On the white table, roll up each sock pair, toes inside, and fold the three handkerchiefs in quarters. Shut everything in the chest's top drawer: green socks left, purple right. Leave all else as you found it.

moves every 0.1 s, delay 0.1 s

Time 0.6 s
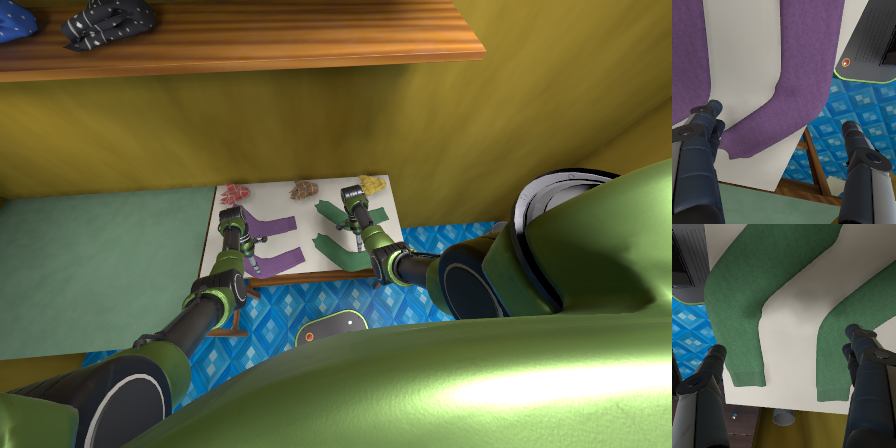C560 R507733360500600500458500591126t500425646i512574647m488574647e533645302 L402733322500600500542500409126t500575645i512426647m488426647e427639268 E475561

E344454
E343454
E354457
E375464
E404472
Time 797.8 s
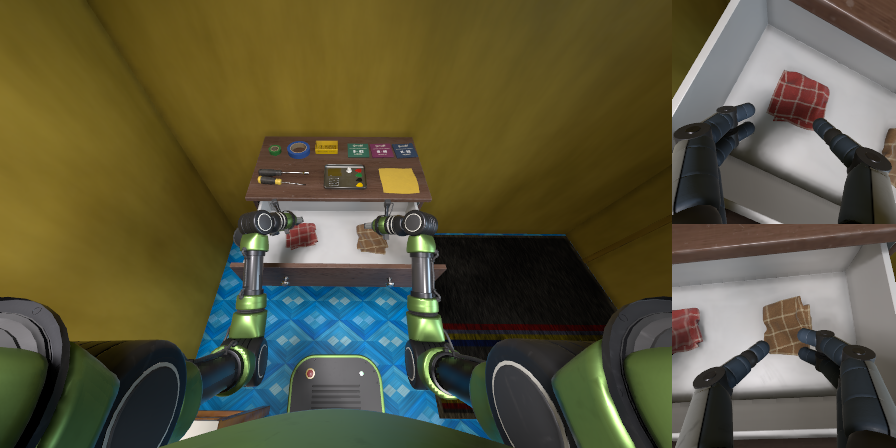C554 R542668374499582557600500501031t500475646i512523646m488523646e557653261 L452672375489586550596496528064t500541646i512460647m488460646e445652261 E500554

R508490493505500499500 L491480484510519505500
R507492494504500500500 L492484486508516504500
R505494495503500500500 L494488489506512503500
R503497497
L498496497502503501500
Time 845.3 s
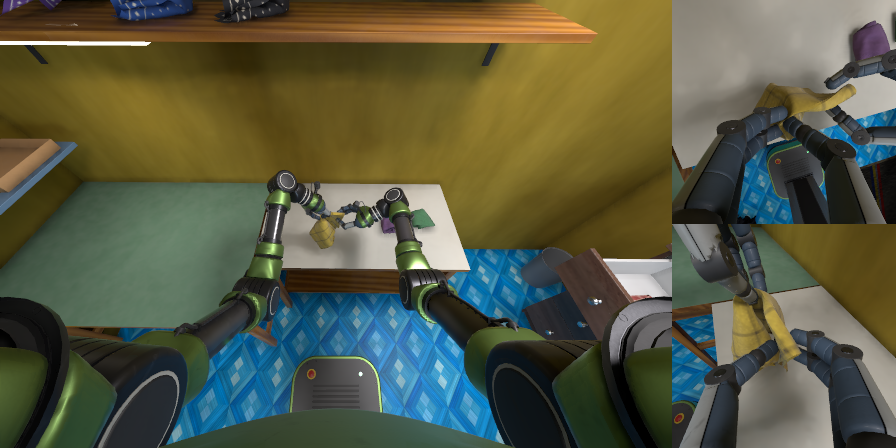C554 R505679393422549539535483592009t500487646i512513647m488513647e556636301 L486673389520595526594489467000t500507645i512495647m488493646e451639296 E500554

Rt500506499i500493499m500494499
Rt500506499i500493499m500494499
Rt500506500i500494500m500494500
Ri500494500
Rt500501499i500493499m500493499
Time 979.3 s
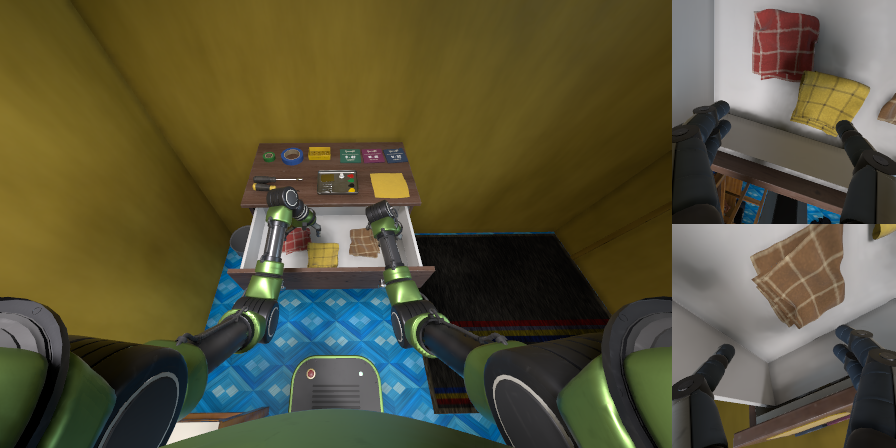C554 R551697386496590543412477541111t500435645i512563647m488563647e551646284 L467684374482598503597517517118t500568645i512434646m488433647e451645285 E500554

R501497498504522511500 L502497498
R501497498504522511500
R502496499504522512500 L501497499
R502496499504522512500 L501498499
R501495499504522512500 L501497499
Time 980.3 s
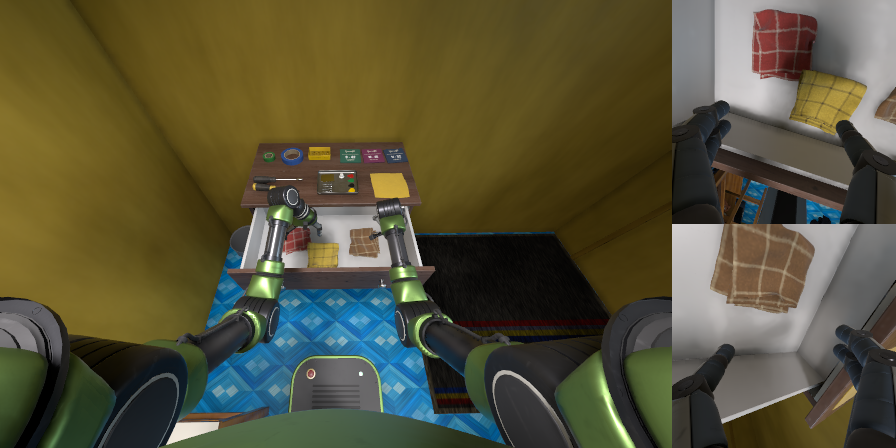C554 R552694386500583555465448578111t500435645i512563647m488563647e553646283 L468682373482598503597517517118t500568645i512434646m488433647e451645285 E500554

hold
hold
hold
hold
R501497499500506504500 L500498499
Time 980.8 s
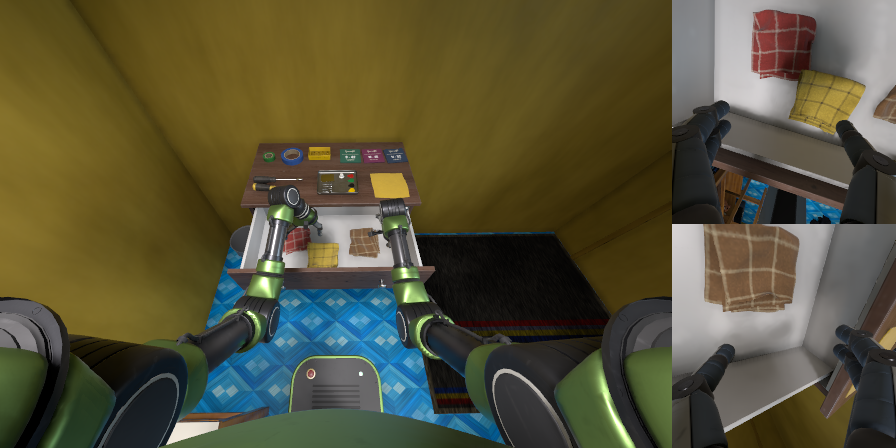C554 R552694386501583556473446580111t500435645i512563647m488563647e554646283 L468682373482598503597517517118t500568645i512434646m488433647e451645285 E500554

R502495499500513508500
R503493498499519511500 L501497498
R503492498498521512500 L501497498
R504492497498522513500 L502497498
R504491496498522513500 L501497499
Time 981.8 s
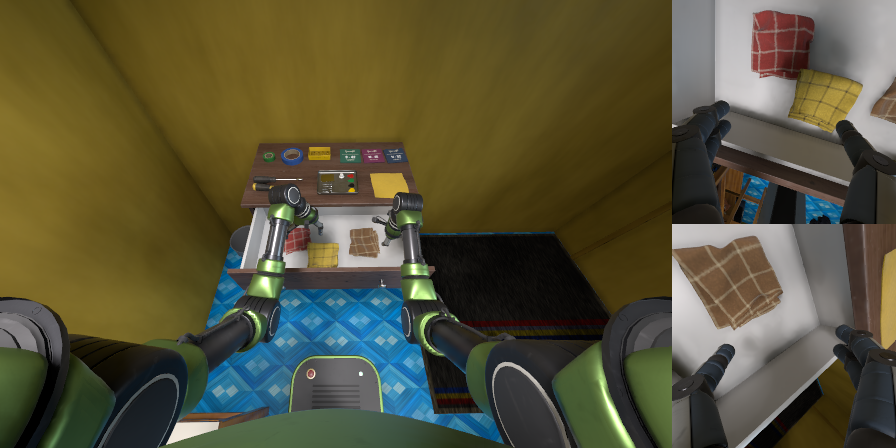C554 R555688384504586551534451580111t500435645i512563647m488563647e557646284 L469680373482598503597517517118t500568645i512434646m488433647e451645286 E500554

R506489495497522511500 L501496498502503498500
R507488495496522511500 L501496498503504497500
R507488494496522511500 L501497499503505496500
R508488494496522511500 L502497499503505496500
R508488493496522510500 L502496499503505496500
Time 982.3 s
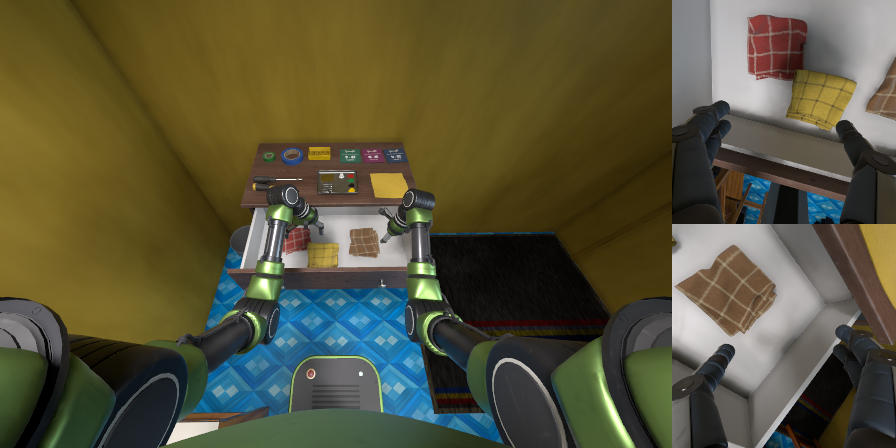C554 R558684382505589545564462567111t500435645i512563647m488563647e560646284 L470679373486599507598513512118t500568645i512434646m488433647e451645284 E500554

R509488493495522510500 L502496498503505496500
R508488493495522510500 L502496498503505496500
R508488494495523511500 L502497498503505496500
R508489494496523511500 L502497498504505496500
R508491494495522510500 L501496498504504496500
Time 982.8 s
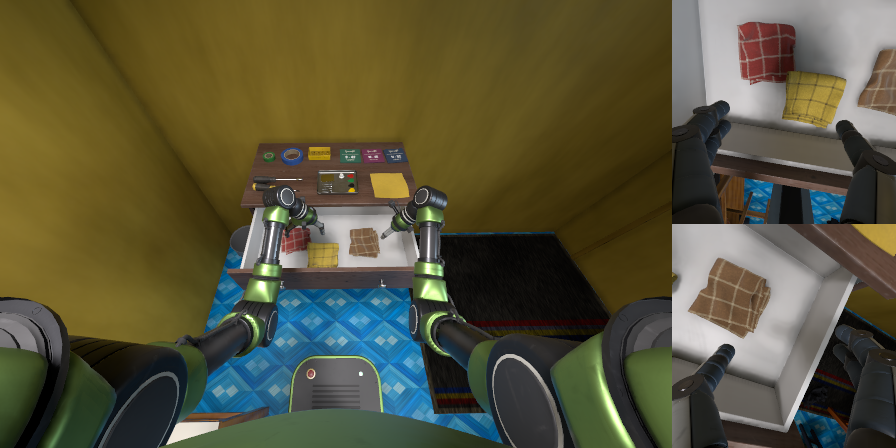C554 R561680380505593537586477545111t500435645i512563647m488563647e562646284 L471678373492599512600507506118t500568645i512434646m488433647e450646283 E500554

R508492494494522510500 L501496498504503496500
R508492494493522509500 L501496498504502497500
R508493495493522509500 L502497498504502497500
R508494495493521509500 L502497498504502497500
R507495496493520508500 L501497498504501497500
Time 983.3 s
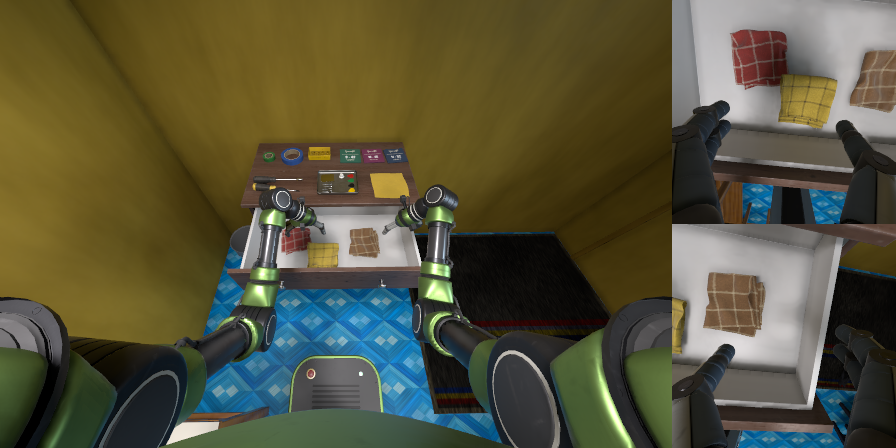C554 R565677378502596526599494515111t500435645i512563647m488563647e564645284 L472677373498598518600502502118t500568645i512434646m488433647e449647280 E500554

R506496496494517507500 L501497499
R504496497495513505500 L501497499502500498500
L500498499
R501498498
hold
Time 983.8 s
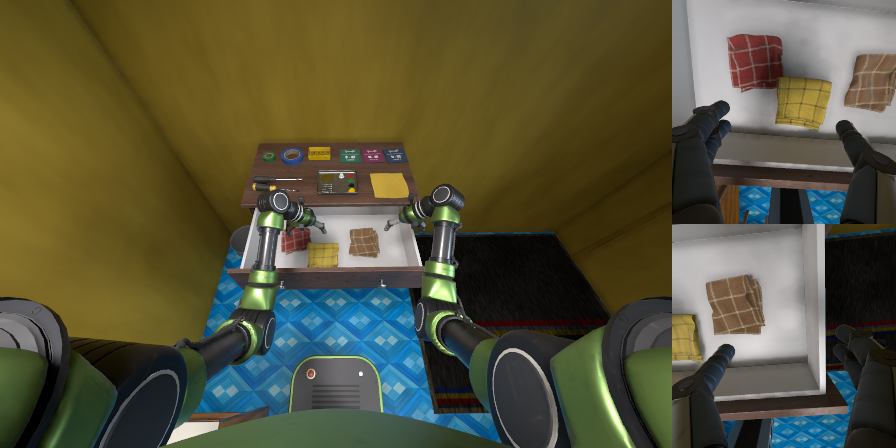C554 R566676377500598521600499502111t500435645i512563647m488563647e565645285 L472676373500598520600500502118t500568645i512434646m488433647e449648279 E500554

hold
hold
B498500503
B493499514
B485498529
L499498497501500500500 B477496544
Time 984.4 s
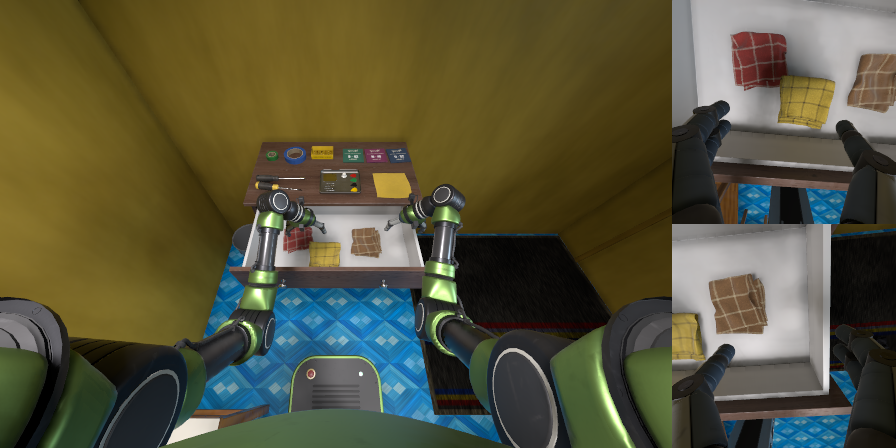C554 R566676376500598520600500502111t500435645i512563647m488563647e565645283 L472676372500598520600500502118t500568645i512434646m488433647e448648277 E500554

B470495556
B465494565
B462493571
B462493574
B463493573
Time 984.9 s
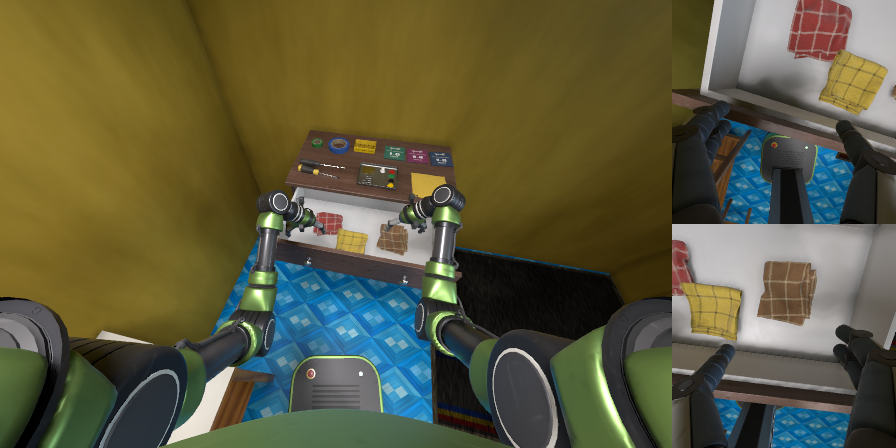C554 R567676377500598521600499502111t500435645i512563647m488563647e566645285 L472676373500598521600500502118t500568645i512434646m488433647e449648279 E500554

B465493568
B469494560
B475496549
B482497536
B489498521
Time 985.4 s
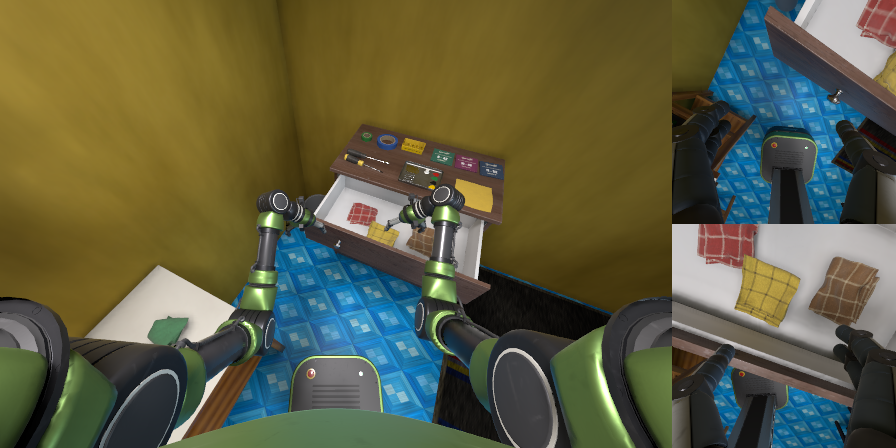C554 R567676378500598521600499502111t500435645i512563647m488563647e566645286 L472676373500598521600500502118t500568645i512434646m488433647e449648280 E500554

B496500509
B500502507
B501504515
B500506526
B500508535
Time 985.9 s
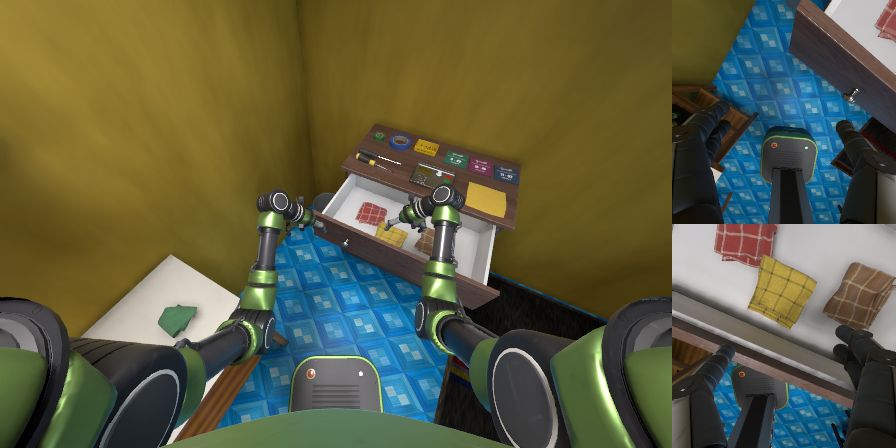C554 R566676377500598520600500502111t500435645i512563647m488563647e564645284 L472676372499598521600500502118t500568645i512434646m488433647e448648278 E500554

B500509543
B500511551
B499513559
B499514565
L499500499 B499515571
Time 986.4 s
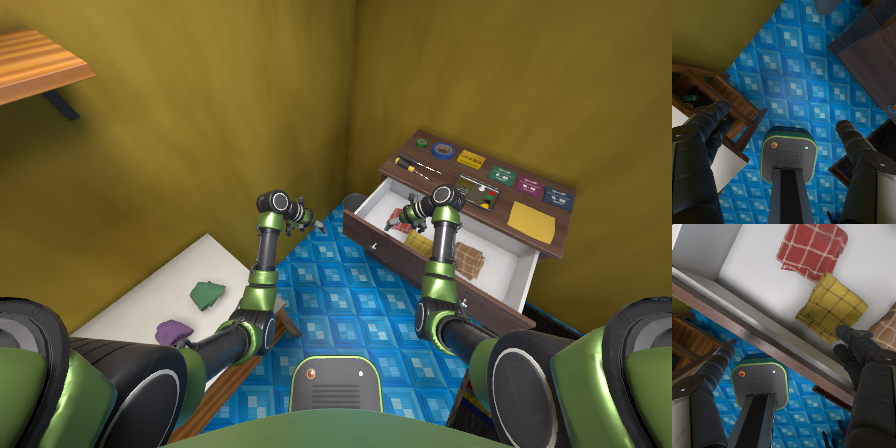C554 R566676377500598521600500502111t500435645i512563647m488563647e565645284 L472676373500598521600500502118t500568645i512434646m488433647e448648278 E500554

B500516576
B499518580
B499518582
B499518584
B499518585
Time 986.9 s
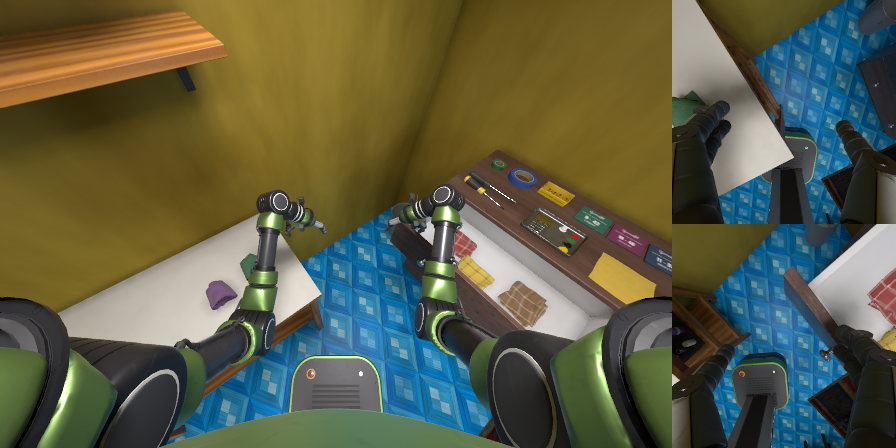C554 R567676377500598521600499502111t500435645i512563647m488563647e566645284 L472676372500598521600500502118t500568645i512434646m488433647e449648278 E500554

B499518584
B499518582
B499517580
B499517576
B500515571
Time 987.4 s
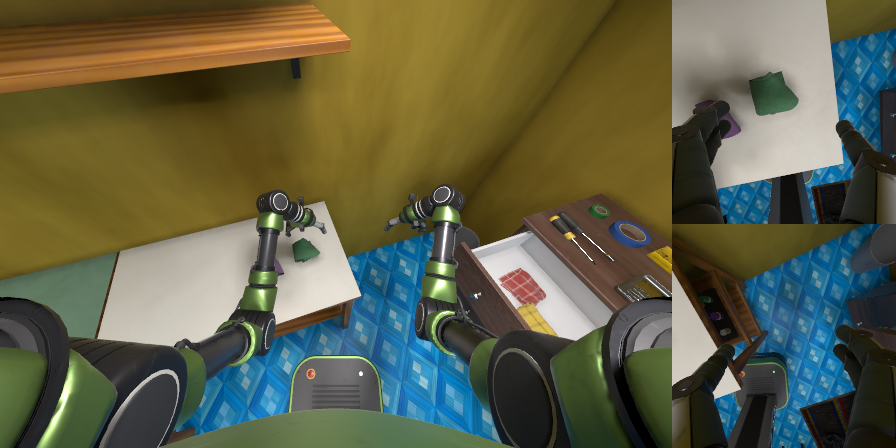C554 R567676377500598521600499502111t500435645i512563647m488563647e568645282 L472676372500598521600500502118t500568645i512434646m488433647e451648279 E500554

B500514566
B499513560
B499512552
B500509544
B500507536
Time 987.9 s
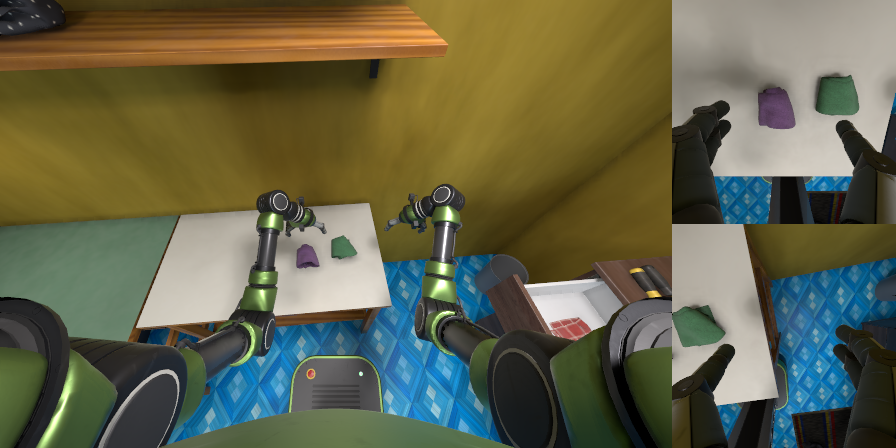C554 R567676377500598521600499502111t500435645i512563647m488563647e566645284 L473676373500598521600500502118t500568645i512434646m488433647e449648278 E500554

B500506527
B500504517
B500502508
hold
hold
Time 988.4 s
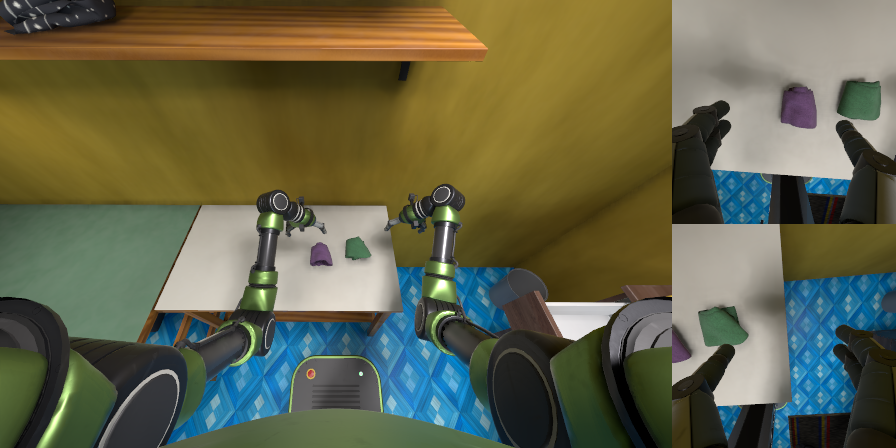C554 R567676377500598521600499502111t500435645i512563647m488563647e566645284 L472676373500598521600500502118t500568645i512434646m488433647e449648278 E500554

R501499499 L505500499
R502499499 L510502500
R503500499 L518504501500499500500
R505500499 L524506502499498500500
R507501499 L530508502
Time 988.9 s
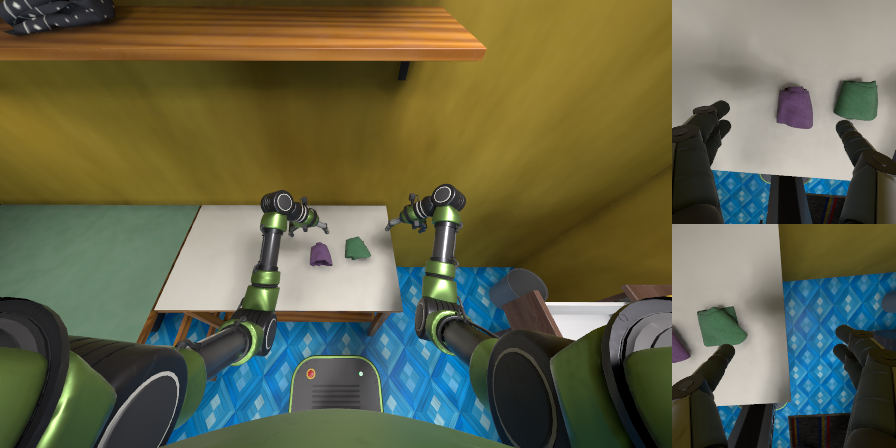C554 R568676377500598521600499502111t500435645i512563647m488563647e566645285 L478677373499598520600500503118t500568645i512434646m488433647e450648279 E500554

R508501499 L533509502499498500500
R508502499 L534511502499498500500
R507503499 L534512503
R507503499 L534513502499498499500
R507504498 L533514502500498499500
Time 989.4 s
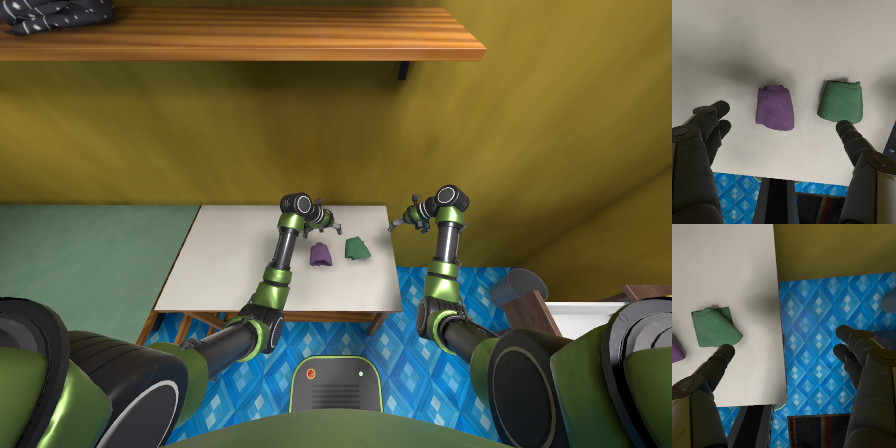C554 R571677377500598521600500502111t500435645i512563647m488563647e567645285 L490682375499598519600500505118t500568645i512434646m488433647e454646281 E500554

R507504498 L532515502499497499500
R507504498 L532516502
R507505499 L532517502499497500500
R507505499 L532518502
R506506499 L532517502499497500500
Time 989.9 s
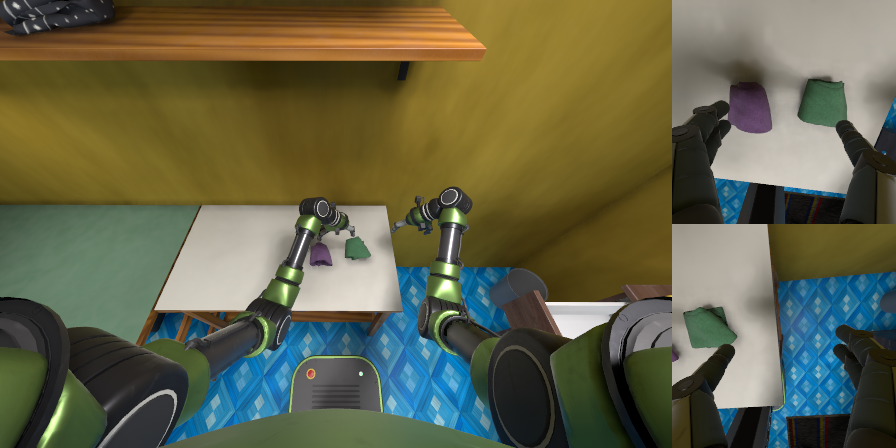C554 R574679377500598521600500502111t500435645i512563647m488563647e568645285 L503689376498599517600500509118t500568645i512434646m488433647e459645283 E500554

R506506499 L532517502
R506507500 L531518501499497499500
R506508500 L530519501499497499500
R506509500 L528520501499497499500
R505510500 L526523501499497500500
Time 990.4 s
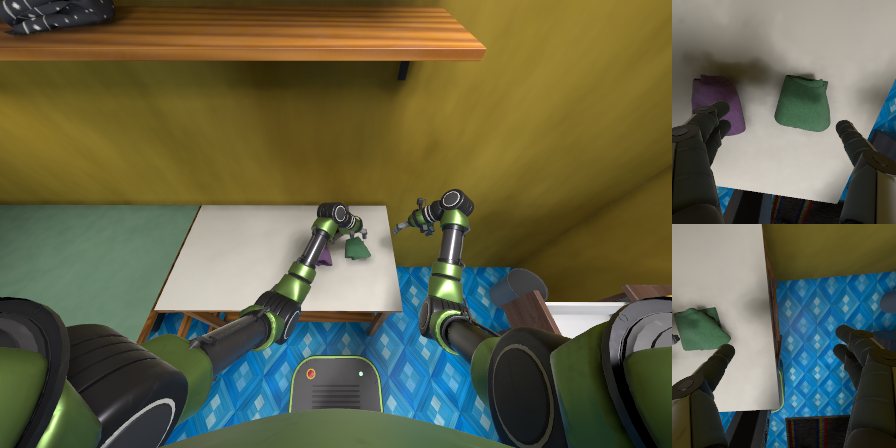C554 R576683377500598521600500502111t500435645i512563647m488563647e568645285 L516697377498599515599500513118t500568645i512434646m488433647e464642287 E500554

R504510500 L521527501499497500500
R502509499 L515530501499497500500
R501508499 L508533501
R500507499 L503534501500499499500
R499506499 L500535500
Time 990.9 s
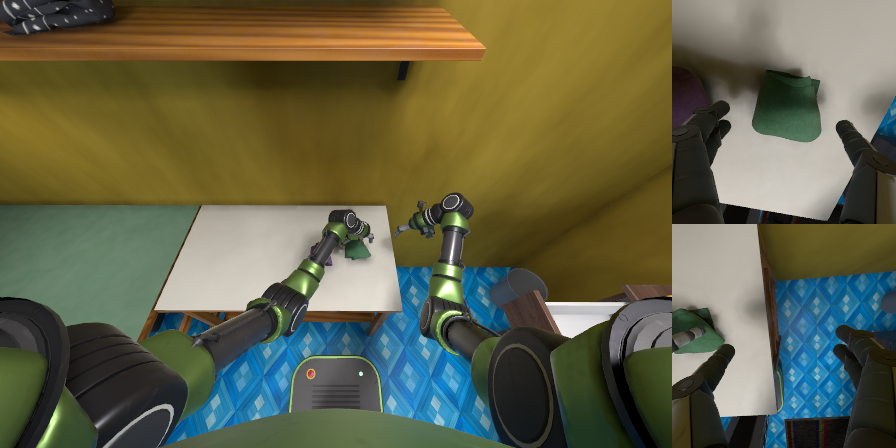C554 R578687377500598521600500502111t500435645i512563647m488563647e569645284 L522709378497599513599501516118t500568645i512434646m488433647e468639291 E500554

R499505499 L499532501
L499527500
R499501499 L498520500
L499511499
L499505499
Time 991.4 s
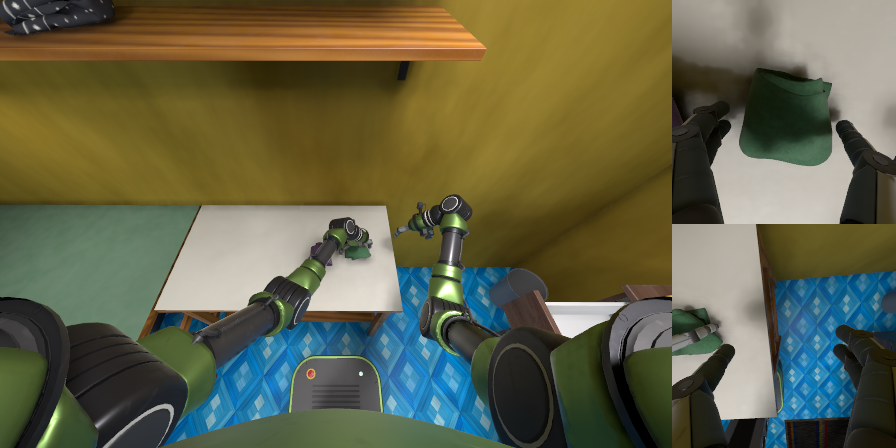C554 R578688377500598521600500502111t500435645i512563647m488563647e569645284 L522719378498599514599500516118t500568645i512434646m488433647e470637294 E500554

hold
R499499499
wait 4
R498499499 L498499499
hold
hold
L499498500500500498500t500491500i500509500m500509500
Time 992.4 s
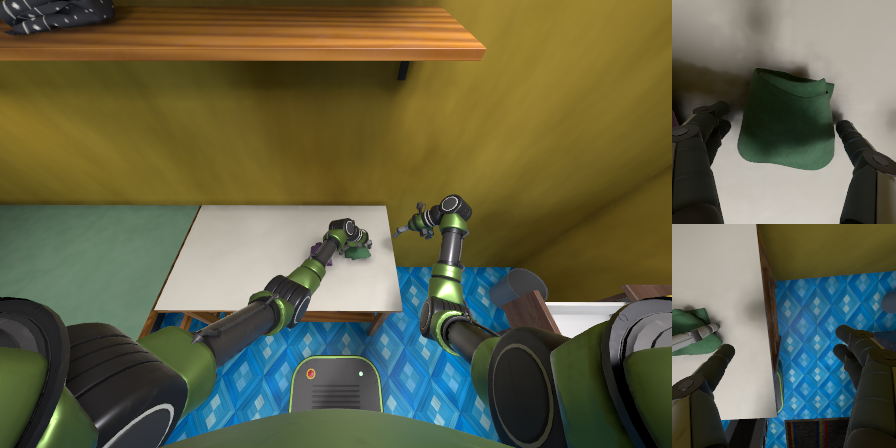C554 R578689377500598521600499502111t500435645i512563647m488563647e569645284 L522720378498599514599500516118t500568645i512434646m488433647e470637294 E500554

L499497501501500497500t500488500i500512500m500512500
L499497502501500495500t500488500i500512500m500512500
L498497502501500495500t500489500i500512500m500512500
L498497502501500495500t500488500i500512500m500512500
L498497502501500495500t500488500i500512500m500512500
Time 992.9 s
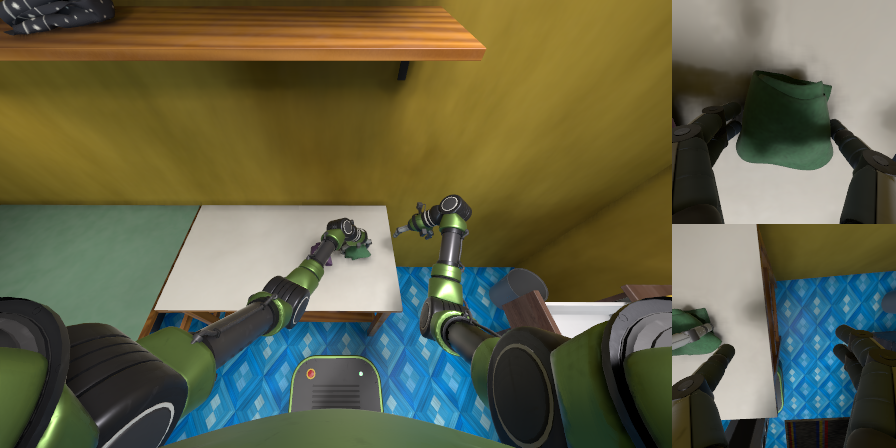C554 R577689377500598521600500502111t500435645i512563647m488563647e568645284 L522719379502599515599495516087t500552646i512449647m488448647e468637294 E500554

Lt500488500i500512500m500512500
L499498500t500498500i500502500m500502500
Lt500495500i500504500m500504500
Lt500491499i500507500m500507500
Li500508499m500508499
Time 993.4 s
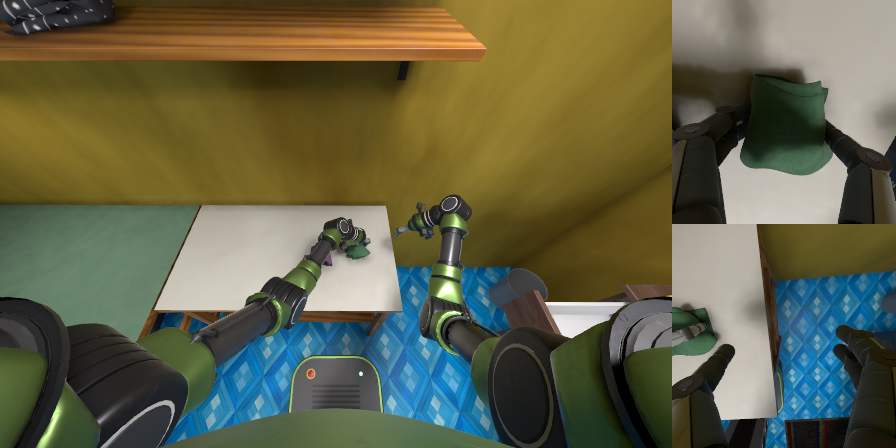C554 R578689377500598521600499502111t500435645i512563647m488563647e569645284 L522719380506599515598492516064t500541646i512460647m488459647e467638293 E500554

Lt500491499i500508499m500508499
Lt500493499i500507499m500507499
Lt500496500i500505500m500505500
hold
hold
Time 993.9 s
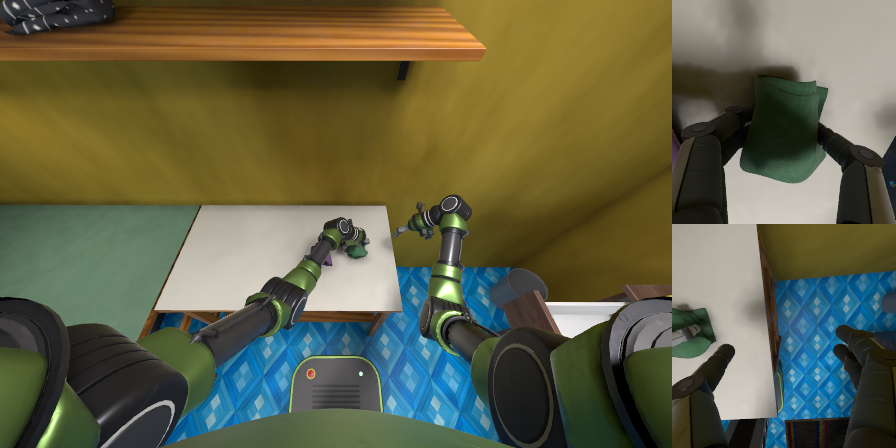C554 R578689377500598521600499502111t500435645i512563647m488563647e569645284 L522719380506599515598492516042t500530646i512471646m488470646e467638293 E500554

hold
hold
Lt500500501
hold
Lt500501500
Li500501501
hold
hold
hold
Lm500500501
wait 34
Lt500496499i500503499m500503499
Lt500493499i500505499m500506499
Lt500491498i500507498m500507498
Lt500492499i500506499m500506499
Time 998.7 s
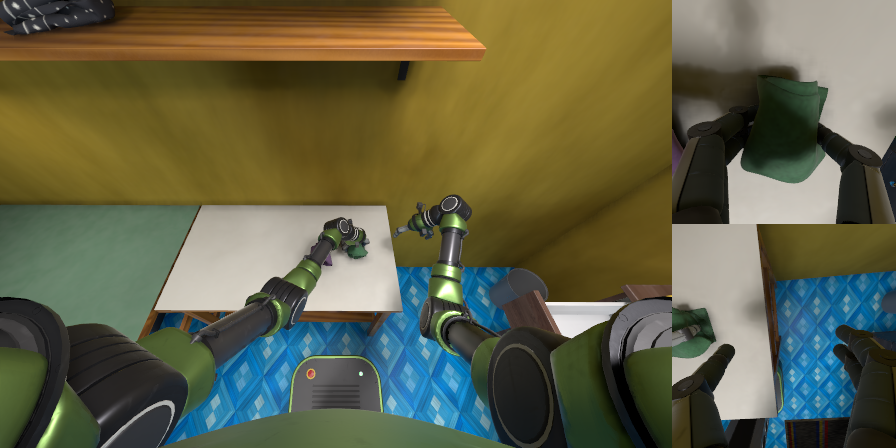C554 R578689377500598521600499502111t500435645i512563647m488563647e569645284 L522719380506599515598492516033t500525644i512475646m488474646e467638293 E500554

Lt500494499i500506499m500506499
Lt500495500
Lt500496500i500505500m500505500
Lt500496500
Lt500496499i500505499m500505499
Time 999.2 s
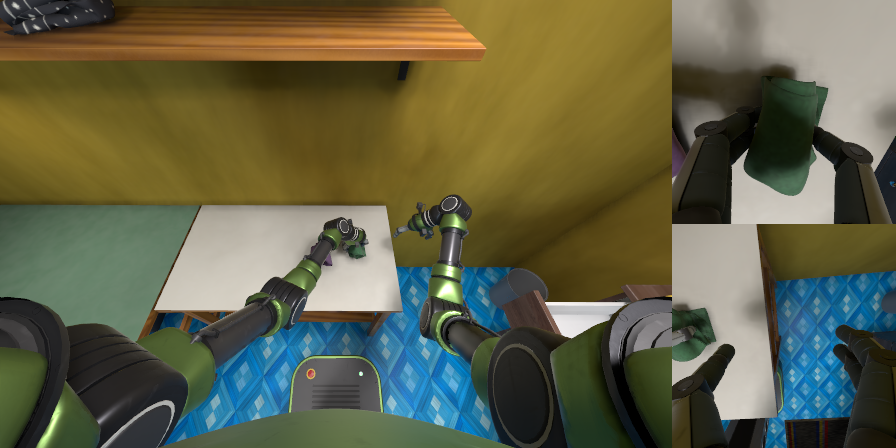C554 R578689377500598521600499502111t500435645i512563647m488563647e569645284 L522719380506599515598492516021t500519644i512481646m488480645e467638293 E500554

Li500504499m500504499
Lt500498500i500503500m500503500
Lt500500501i500501501m500501501
Lt500501501i500500501m500500501
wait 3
L499495499
L499490499t500500501
L499487499
L499485499
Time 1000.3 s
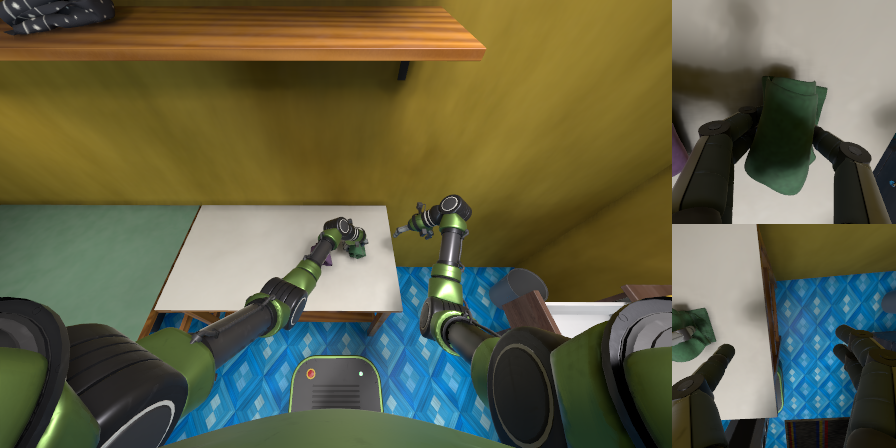C554 R578689377500598521600499502111t500435645i512563647m488563647e569645284 L522717380506599515598492516023t500520646i512481647m488480646e467638293 E500554

L499485498
L499485499t500499499
L499485499
L499485499
L499485499
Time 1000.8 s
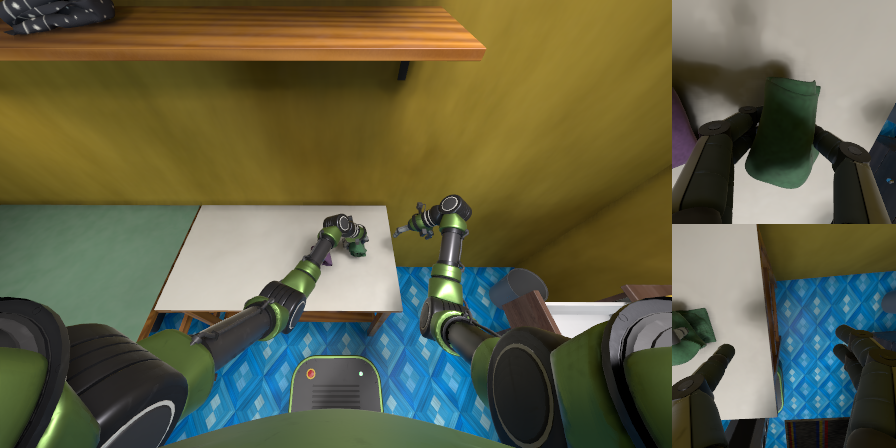C554 R578689377500598521600499502111t500435645i512563647m488563647e569645284 L522712380506599515598491516023t500521645i512481647m488480646e466639291 E500554

L499486499
L499489499
hold
hold
hold
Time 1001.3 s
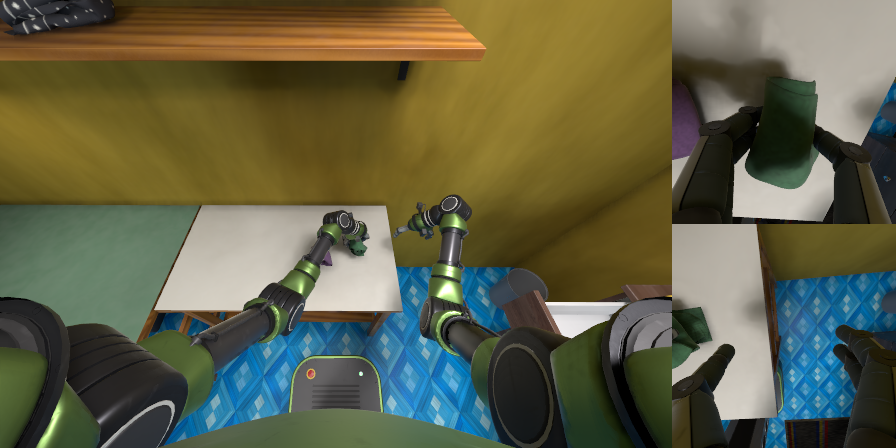C554 R578689377500598521600499502111t500435645i512563647m488563647e569645284 L522708380506599515598492516023t500521645i512481647m488480646e466640290 E500554

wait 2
Lt500499500
Lt500495499i500504499m500504499
Lt500492498i500506499m500506499
Lt500491497i500507498m500507498
Li500506498
Lt500493498i500506498m500506499
Lt500494498
hold
Lt500494498m500505498
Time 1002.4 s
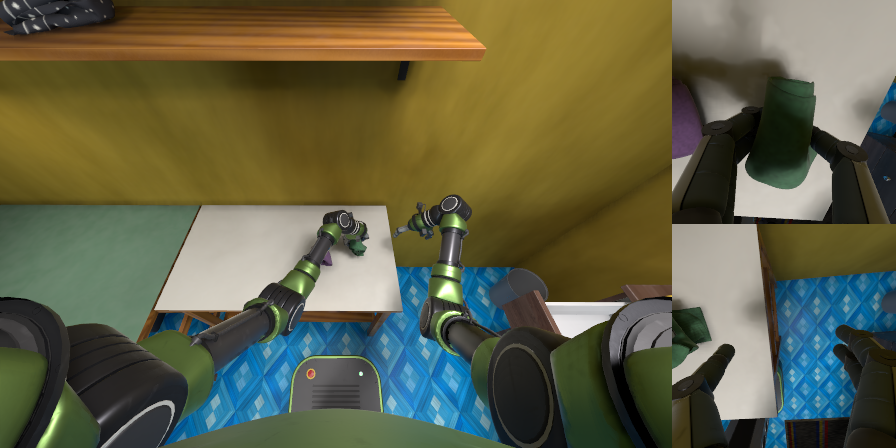C554 R578689377500598521600499502111t500435645i512563647m488563647e569645284 L522708380506599515598492516014t500516644i512485646m488484646e466640290 E500554

Li500506498
Lm500505498
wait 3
L499494499
L499488498
R499498499 L498479498501501501500
R498498499 L496472497501502502500
L494465497502502504500
R497499499 L492462496502502504500
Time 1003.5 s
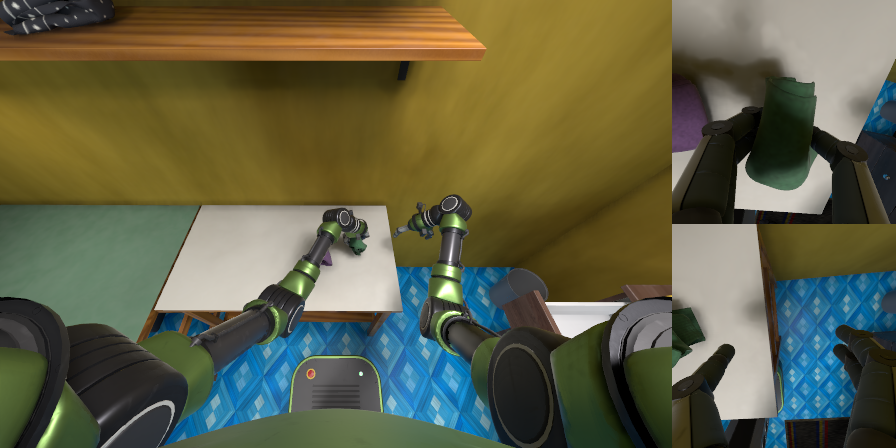C554 R577688377500598521600500502111t500435645i512563647m488563647e568645284 L521701379505599516599493515014t500516644i512485646m488484646e465641289 E500554

R495499499 L487463496502503504500
R493499499 L481466495502503503500
R490500499 L474470495502503502500
R488500499 L470474495502503502500
R486501498 L466477495501503502500
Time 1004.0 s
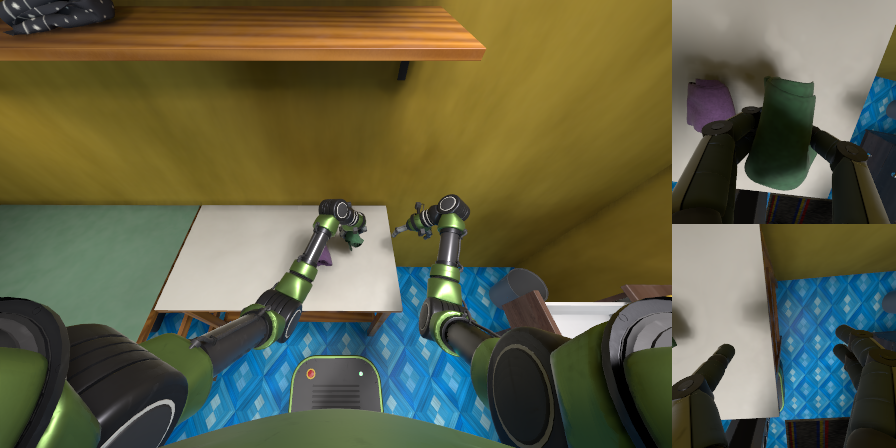C554 R575688377500598521600499502111t500435645i512563647m488563647e567645284 L515688378501598519599497511014t500516644i512485646m488484646e462643286 E500554

R484501498 L464481495501503502500
R483502498 L463484495501503502500
R481501498 L462486495501503502500
R480501497 L461489495
R478501497 L460490495500502501500
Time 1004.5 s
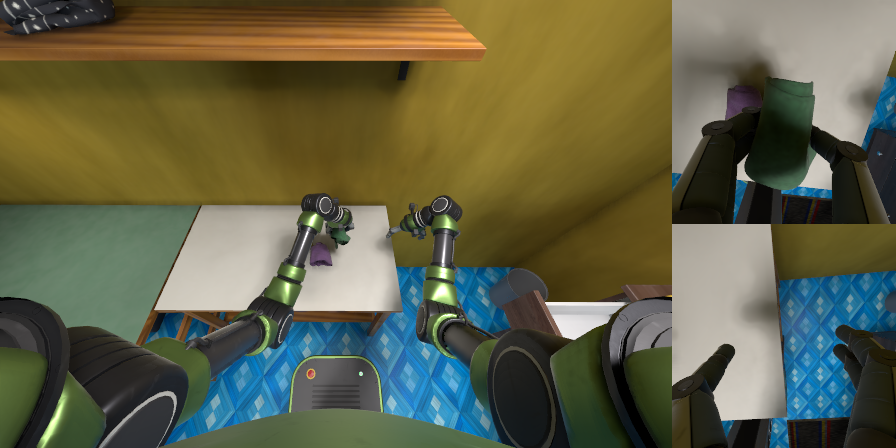C554 R568689377500598521600499502111t500435645i512563647m488563647e565646282 L499680376500598521600499507014t500516644i512485646m488484646e457645283 E500554

R475501498499500500500 L460492495
R473502498 L460493496500501500500
R470502497 L460494496500501500500
R469502497 L460494496
R467501497499500500500 L460495495500501500500
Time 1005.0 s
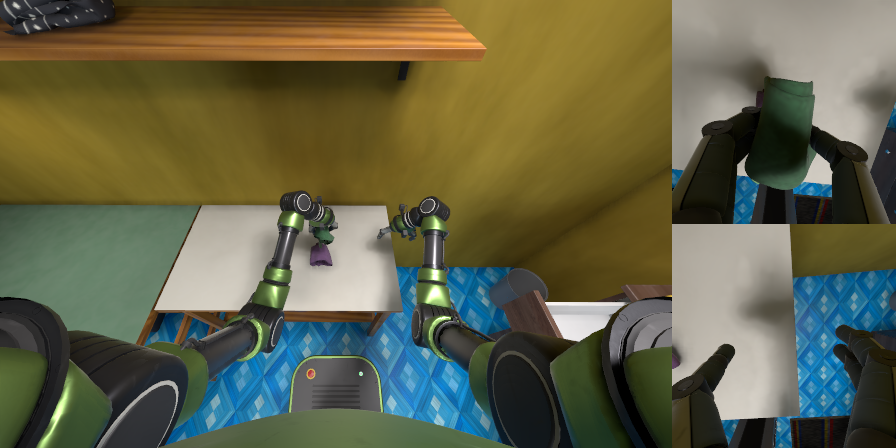C554 R559690376500598520600499502111t500435645i512563647m488563647e562647281 L485678375500598521600499505014t500516644i512485646m488484646e452647280 E500554

R466501497 L460495496500501500500
R464501497 L460496496
R462502497499499501500 L460496496500501501500
R461502497 L461497496500501501500
R460502497 L462498496
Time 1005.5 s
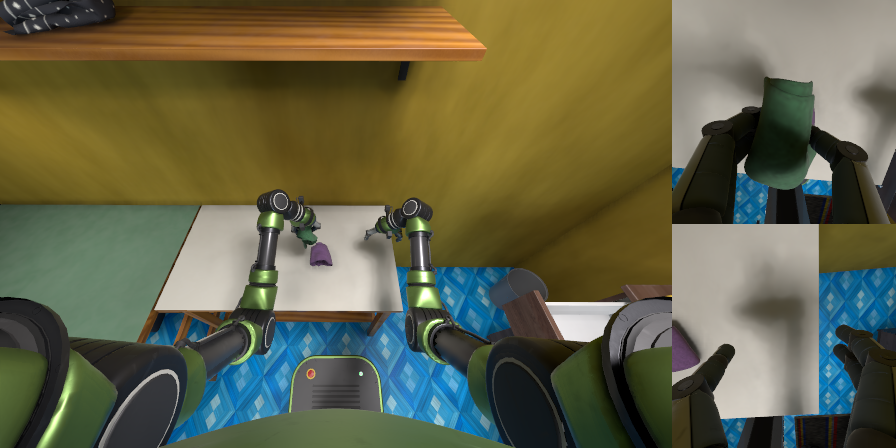C554 R545691375500598518600499502111t500435645i512563647m488563647e558648280 L469676374500598521600499504014t500516644i512485646m488484646e447648279 E500554

R460503497499500500500 L465498496500501500500
R460503497499499500500 L466499496500501500500
R460503496 L468499496
R460503497 L469499496
R461503497499499501500 L471499496
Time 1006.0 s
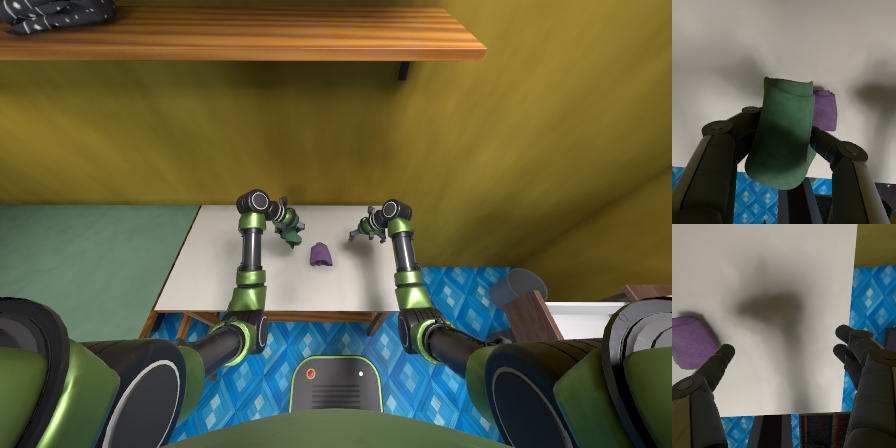C554 R529693374500599517600499503111t500435645i512563647m488563647e554648280 L455676373500598521600499503014t500516644i512485646m488484646e444648278 E500554

R461503497499499501500 L472499496
R461504497499498500500 L473499496
R461504497 L474499497
R460504497 L476499497
R460504496499499501500 L477499497
